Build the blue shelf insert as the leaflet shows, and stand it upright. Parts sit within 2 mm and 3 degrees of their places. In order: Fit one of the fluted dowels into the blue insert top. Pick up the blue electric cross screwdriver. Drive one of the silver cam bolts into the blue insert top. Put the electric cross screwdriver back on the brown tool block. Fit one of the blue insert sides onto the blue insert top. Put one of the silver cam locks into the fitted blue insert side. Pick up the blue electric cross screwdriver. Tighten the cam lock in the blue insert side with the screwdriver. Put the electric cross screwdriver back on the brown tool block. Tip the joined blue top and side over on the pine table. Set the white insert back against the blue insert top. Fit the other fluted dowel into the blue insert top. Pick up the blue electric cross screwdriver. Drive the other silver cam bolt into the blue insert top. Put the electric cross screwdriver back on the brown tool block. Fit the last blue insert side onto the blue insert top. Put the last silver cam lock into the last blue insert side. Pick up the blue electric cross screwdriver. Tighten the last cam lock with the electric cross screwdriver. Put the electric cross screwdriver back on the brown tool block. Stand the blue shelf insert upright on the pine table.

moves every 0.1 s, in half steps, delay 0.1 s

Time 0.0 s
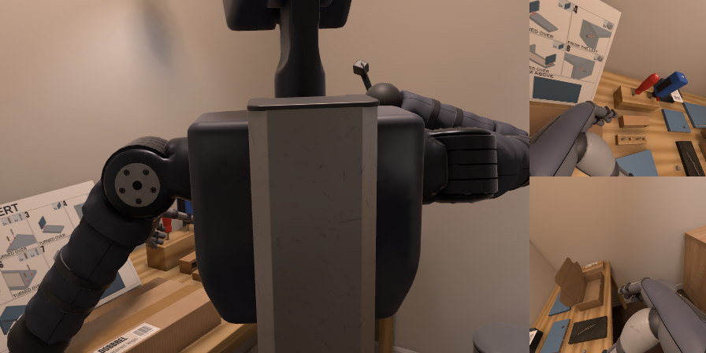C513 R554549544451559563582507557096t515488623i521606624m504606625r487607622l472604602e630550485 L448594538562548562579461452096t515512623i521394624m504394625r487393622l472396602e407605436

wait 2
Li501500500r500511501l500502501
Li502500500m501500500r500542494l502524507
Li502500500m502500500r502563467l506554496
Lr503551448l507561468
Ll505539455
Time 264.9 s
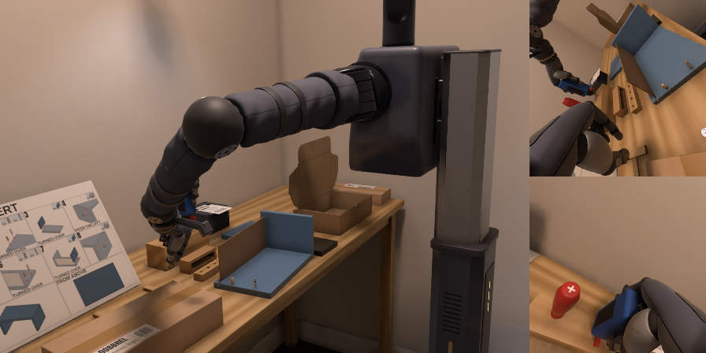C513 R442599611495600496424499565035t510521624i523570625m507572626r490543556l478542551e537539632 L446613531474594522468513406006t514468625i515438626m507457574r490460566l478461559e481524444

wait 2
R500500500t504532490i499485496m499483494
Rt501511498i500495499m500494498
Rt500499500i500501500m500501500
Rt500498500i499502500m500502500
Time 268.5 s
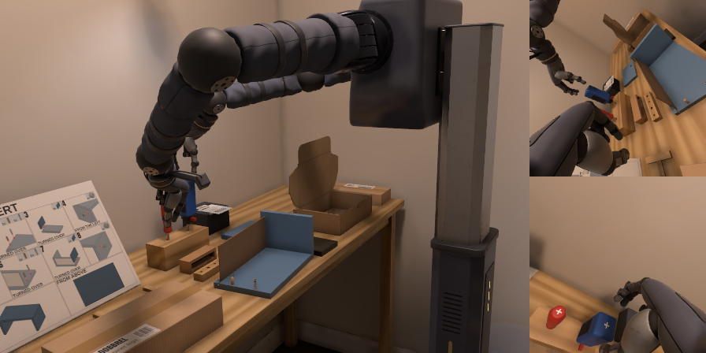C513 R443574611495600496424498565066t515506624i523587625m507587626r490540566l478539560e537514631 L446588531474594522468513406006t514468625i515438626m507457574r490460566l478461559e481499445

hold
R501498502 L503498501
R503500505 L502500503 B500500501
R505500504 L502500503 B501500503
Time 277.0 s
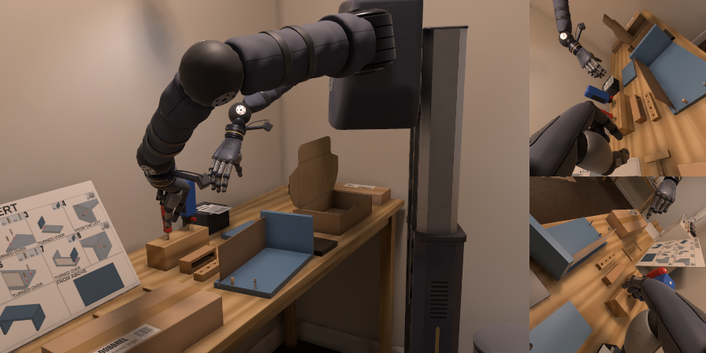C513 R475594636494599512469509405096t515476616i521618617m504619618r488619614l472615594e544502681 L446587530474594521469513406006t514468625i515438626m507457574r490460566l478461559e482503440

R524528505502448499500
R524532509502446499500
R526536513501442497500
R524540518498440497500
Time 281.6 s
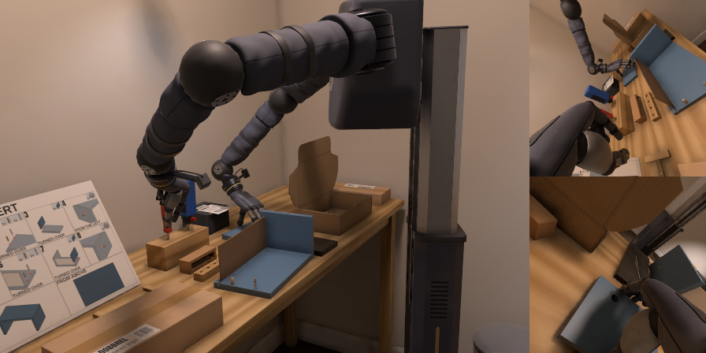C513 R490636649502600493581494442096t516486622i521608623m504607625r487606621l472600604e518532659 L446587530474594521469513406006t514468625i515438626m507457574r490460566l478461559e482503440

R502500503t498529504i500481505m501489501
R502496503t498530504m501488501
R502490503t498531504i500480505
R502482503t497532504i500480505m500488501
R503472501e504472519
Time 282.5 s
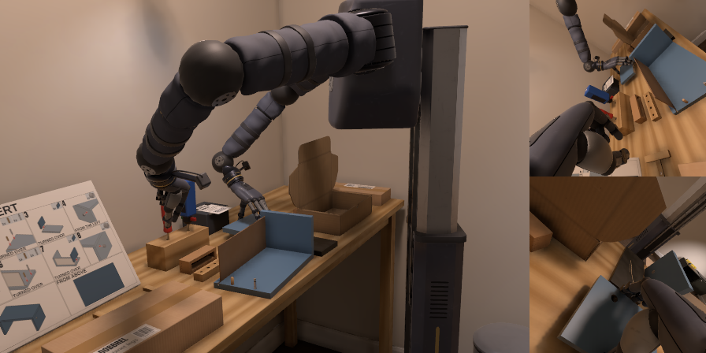C513 R491629649502600493581494442096t515486622i521608623m504607625r488606622l472600604e520525665 L446587530474594521469513406006t514468625i515438626m507457574r490460566l478461559e482503440

hold
hold
hold
hold
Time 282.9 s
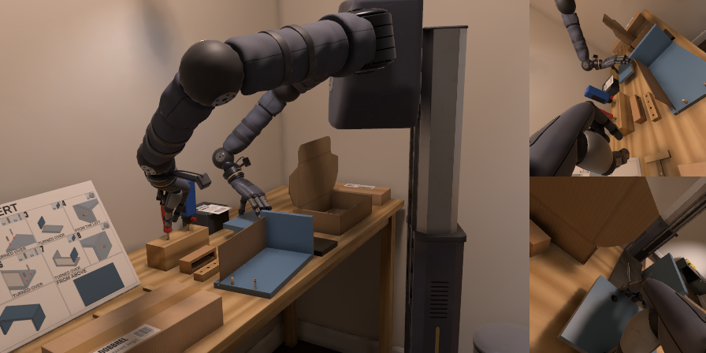C513 R491626649502600493581494442096t515486622i521608623m504607625r488606622l472600604e521523666 L446588530474594521469513406006t514468625i515438626m507457574r490460566l478461559e482503440

hold
R502500499
Rt499531504m500487501
R502498499
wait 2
Li500499500
Lt500508502i500490502m499499506r500501503l501500501
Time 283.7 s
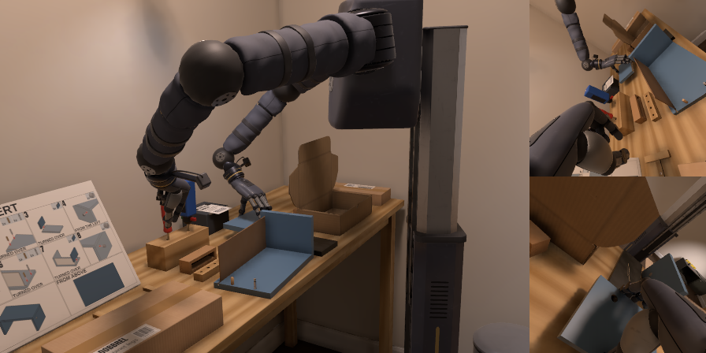C513 R492626648502600493581494442096t515486622i521608623m504607625r488606622l472600604e522523666 L446587530474594521469513406006t514468625i515438626m507457574r490460566l478461559e482503440

Lt500522502i500476502m498491529r500502517l502504509
Lt500536500i503466500m497463547r498481546l500495534
Rt498530504 Lt501535496i502468496m497441541r497443551l495466547
Lt501524496i505479496m499447521r498438535l492436533
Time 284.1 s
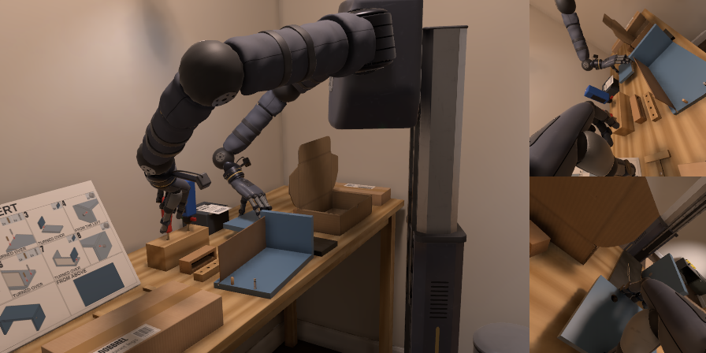C513 R492626648502600493581494442096t515486622i521608623m504607625r488606622l472600604e522523666 L446588530474594521469513406058t514496627i517409628m504437615r489455601l480463583e482503440

Lm501474503r500453509l492445511
Lm501490499r500480498l498471495
Lr500491498l500489495
R498480497500498500500 L505488488504496495500t500492501i501507501m500507500r500505499l501506503
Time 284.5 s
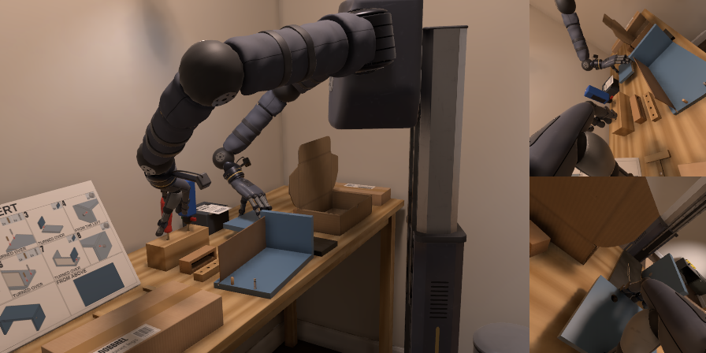C513 R492626648502600493581494442096t515486622i521608623m504607625r488606622l472600604e522523666 L446588530474594521469513406096t515512623i520394624m504396625r488396622l472402605e482503440

R496434489501494502500 L517460458513482483500t500484501i500512501m500512500r500512500l500506503
R486394480504486507500e516434535 L527436431519472473500t500485501i500513501m500512500r500512500l500507503
R473382465504474511500e502430524 L533424418521468469500t500488500i500512500m500512500r500512500l500509502
R460390456506464515500e490440511 L529422423520466467500t499487500i500512500m500512500r500512500l500511502
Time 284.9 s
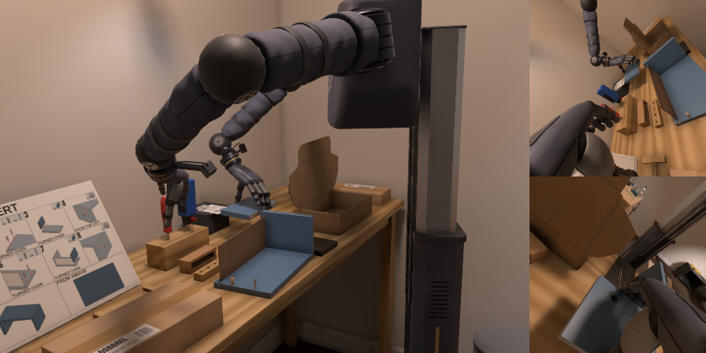C513 R489611646499600495586498448096t515486622i521608623m504607625r488606622l472600604e524515671 L450578521484595527485525404075t516497624i521408626m504407625r488407622l472407608e490502430

R449398453509460516500e476450498 L518420432518464467500t499487500i500511500m500512500r500512500l500515501
R446404451509458516500e469454490 L504416444514464469500t500488500i500511500m500512500r500512500l500511500
R445410442510460517500t498529504m501486502 L495420459509468472500t500499500i500504500m500504500r500506500l500502500
R451414431514462520500 L485426474502472476500t501488498i500507499m500503499r500505500l500501500
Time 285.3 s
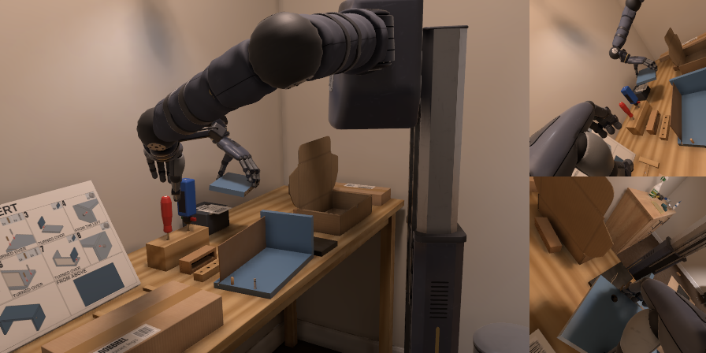C513 R478589635488599500597512477096t515486622i521608623m504607625r488606622l472600604e520503671 L454560507498593537518536409046t515483624i521422626m504422625r488422622l472424609e508496417

R456416421516468523500 L479432487498476480500t500498500i500505500m500505500r500504500l500502500
R461420414517472525500 L472438496496478481500t500497500m500505500r500504500e498470504
R467426408519478524500t498528504m500486501e442458453 L467442503494478482500i501500500m500501500e484466509
R470432402521482525500e435456441 L460444512494476482500t501484497i500508498m500502499e489480504
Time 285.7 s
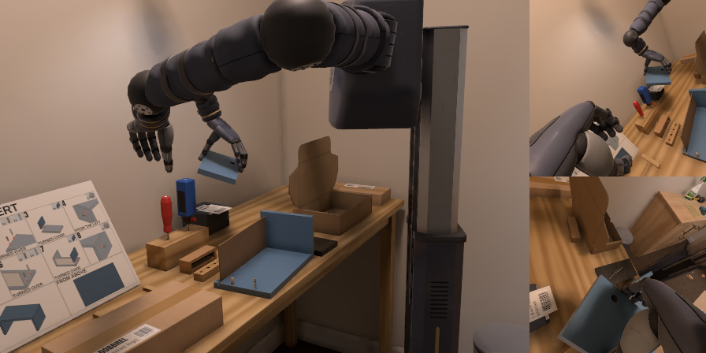C513 R468571618470595507595530502096t515486622i521608624m505607626r488606622l472600604e510496665 L449546505505593536539531413037t515479624i521427626m504427625r488427622l472425609e512491415

R473436398522484526500e433460428 L458450522497474479500t500499500i500501500m500501500e463466524
R472440396522486529500t499527504e433462414 L451458535498474473500t500503501
R461446398524488533500 L442464552502470471500
R451456404525486534500 L442476567504466467500
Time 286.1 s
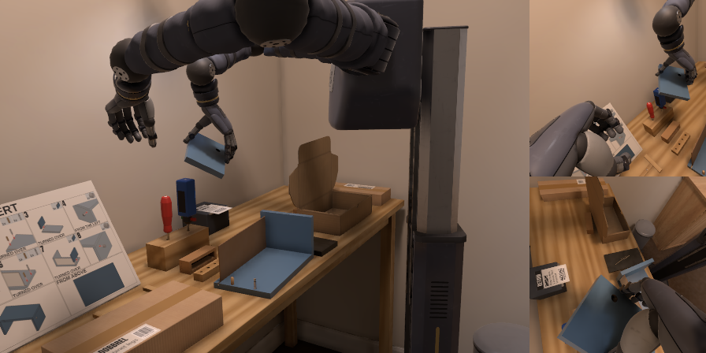C513 R461557596450584519586547519096t515486622i521608624m505607626r488606622l472600604e496486650 L440535510515593535559520422034t515477624i521429625m504428625r488427622l472425609e504483420

R433464409525486539500 L439484577508464465500t500501500
R420474419526486540500 L438494585509464464500
R409484431526486540500 L439502589510464466500
R400490440525484543500e477494393 L441508590511466468500e436496577
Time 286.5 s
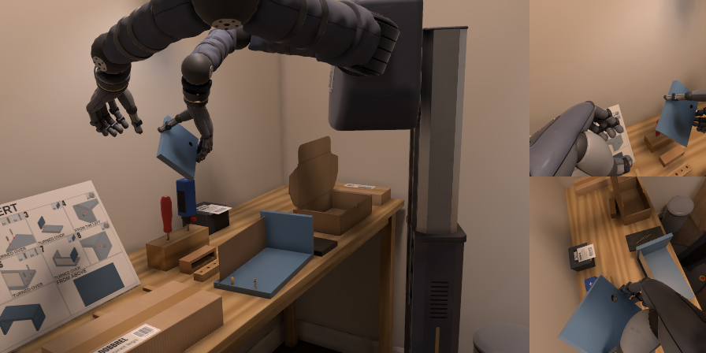C513 R444550578426562527567563538096t515486622i521608624m504607626r488606622l472600604e484481625 L427532528528585545581505441036t515479625i521428625m504428625r488427622l472425609e489476434

R396494445525484543500e484508401 L447510589511466468500e443512573
R409496456521486536500e489532425 L462516578510472473500e455510566
R452500477511492519500e494530466 L489530557506484487500
Rt500526504m499486501 L510534536
